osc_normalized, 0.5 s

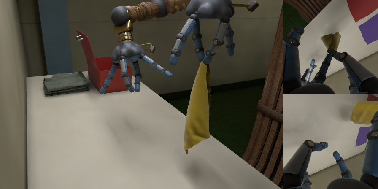R 622 -222 247, -1 46 -89, 71 63 32, 30, tips 0 -25 179, 146 0 157, 0 25 179, -143 0 160. L 499 18 414, 0 -1 -100, -12 99 -1, 0, tips 0 11 183, 115 0 177, -1 -6 181, -116 0 177. Base. Camera 965 577 575, -39 -84 -38, -91 42 2

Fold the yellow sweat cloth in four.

[-0.096, 0.269, -0.030, 0.395, 0.224, -0.286, 0.69, 0.000, 0.000, 0.000, 0.000, 0.000, 0.000, 0.000, 0.000, 0.000, 0.000, 0.000, 0.000, 0.184, 0.213, 0.055, 0.008, 0.002, -0.027, 1.00, 0.000, 0.000, 0.000, 0.000, 0.000, 0.000, 0.000, 0.000, 0.000, 0.000, 0.000, 0.000, 0.000, 0.000, 0.000]
